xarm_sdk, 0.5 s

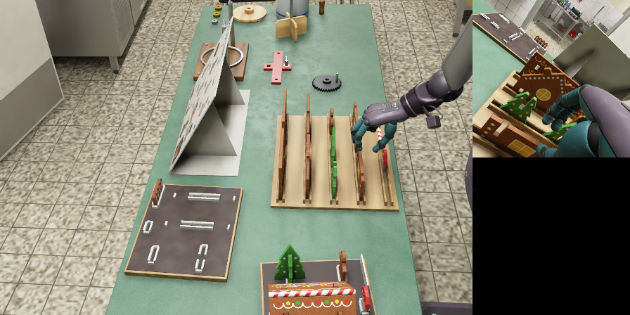R 355 -175 128, 24 -1 -97, 97 -1 24, 26, tips 15 26 124, 24 67 125, 6 67 125, -10 40 66, -21 39 59. Base. Camera 521 968 1058, 11 -76 -64, -99 -10 -6
arm.set_servo_cartesian([355.2, -175.0, 128.3, 165.9, 0.4, 89.1])
arm.set_gripper_position(226)
arm.move_thumb(14.8, 26.5, 124.4)
arm.move_index(23.6, 67.1, 125.5)
arm.move_middle(6.1, 66.9, 125.2)
arm.move_ring(-9.7, 39.9, 65.6)
arm.move_little(-21.3, 38.8, 59.5)
base.move(0.0, 0.0, 0.0)

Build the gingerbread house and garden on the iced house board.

arm.set_servo_cartesian([291.1, -228.7, 91.6, 165.9, -0.1, 89.6])
arm.set_gripper_position(228)
arm.move_thumb(14.9, 25.9, 124.4)
arm.move_index(23.7, 67.1, 125.5)
arm.move_middle(6.1, 67.6, 125.3)
arm.move_ring(-9.8, 40.0, 65.7)
arm.move_little(-20.9, 39.1, 59.6)
base.move(-0.1, -0.1, 0.0)
